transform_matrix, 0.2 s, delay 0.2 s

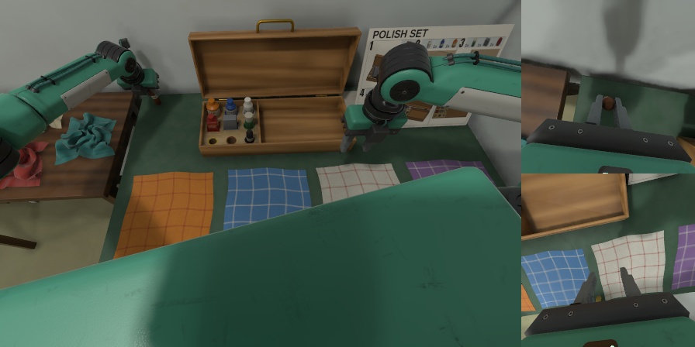R 362 -326 953, 1 0 -100, -22 -98 0, 45. L 828 193 835, 40 -8 -91, -20 -98 0, 21. Base. Head -15 62. Camera 117 -18 1409, 45 -12 -88, -26 -97 0
right matrix: 0.976 -0.218 0.009 0.362 -0.218 -0.976 0.001 -0.326 0.009 -0.003 -1.000 0.953; gripper: 0.045
left matrix: 0.892 -0.205 0.404 0.828 -0.187 -0.979 -0.083 0.193 0.412 -0.002 -0.911 0.835; gripper: 0.021
base: 0.000 0.000 0.000
head: -0.263 1.083

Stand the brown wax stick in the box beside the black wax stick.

left matrix: 0.892 -0.205 0.404 0.828 -0.186 -0.979 -0.086 0.192 0.413 0.001 -0.911 0.858; gripper: 0.000
